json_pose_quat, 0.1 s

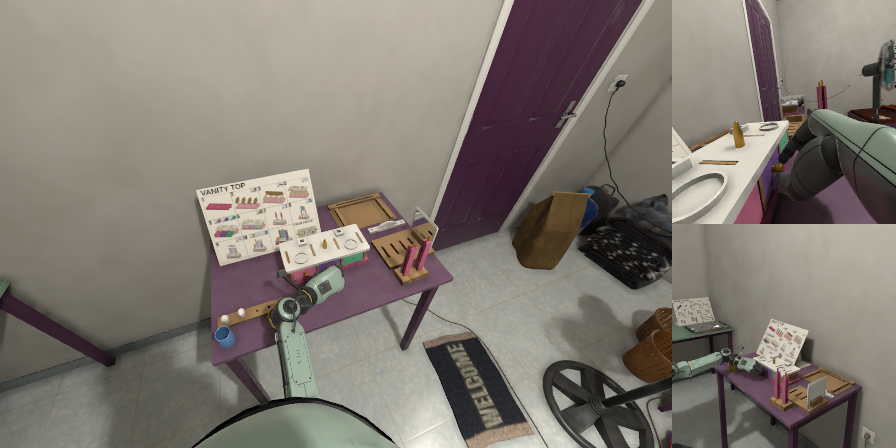R 624 -237 53, 69 -37 -62, -19 -92 34, 8, tips 19 36 148, 21 74 150, 8 54 76, -14 51 67. Base. Head -23 43. Camera 106 -33 805, 67 -29 -69, -40 -92 0
{"arm": {"position": [0.624, -0.237, 0.053], "rotation": [0.197, 0.900, -0.020, 0.388], "gripper": 0.008, "thumb": [0.019, 0.036, 0.148], "index": [0.021, 0.074, 0.150], "middle": [0.008, 0.054, 0.076], "ring": [-0.014, 0.051, 0.067]}, "base": [0.000, 0.000, 0.000], "head": [-0.409, 0.759]}

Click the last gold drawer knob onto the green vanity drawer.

{"arm": {"gripper": 0.016, "thumb": [0.019, 0.031, 0.148], "index": [0.020, 0.080, 0.150], "middle": [0.008, 0.054, 0.081], "ring": [-0.014, 0.050, 0.073]}, "head": [-0.409, 0.761]}
